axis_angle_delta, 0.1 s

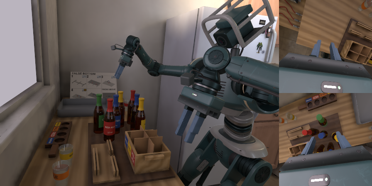R 535 -283 1147, 39 1 -92, 0 -100 -2, 69. L 404 329 1084, 34 5 -94, 20 -98 1, 30. Base. Camera 621 726 1291, -21 -95 -23, -98 20 6

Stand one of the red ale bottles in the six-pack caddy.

right position: 0.0 0.0 0.0; rotation: 0.22 -0.97 -0.10 0.1
left position: 0.0 0.0 0.0; rotation: 0.33 0.94 0.08 0.1
base: 0.3 -0.8 3.6
